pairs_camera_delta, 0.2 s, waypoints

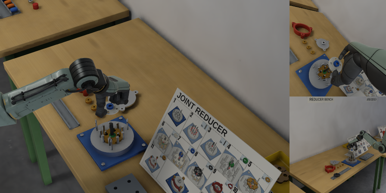R -109 39 1457, 0 76 65, 61 -52 60, 32, tips 21 22 133, 21 90 135, 8 54 76, -14 52 68. Base. Camera 1975, 0 -76 -66

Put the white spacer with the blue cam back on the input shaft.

position x=+0 y=+2 z=+2 grip=-15 thumb thumb_x=+1 thumb_y=+4 thumb_z=-1 index index_x=+0 index_y=-5 index_z=-1 middle middle_x=+0 middle_y=-1 middle_z=+1 ring ring_x=+0 ring_y=+0 ring_z=+0 | base forward=+0 left=+0 turn_left=+0.0
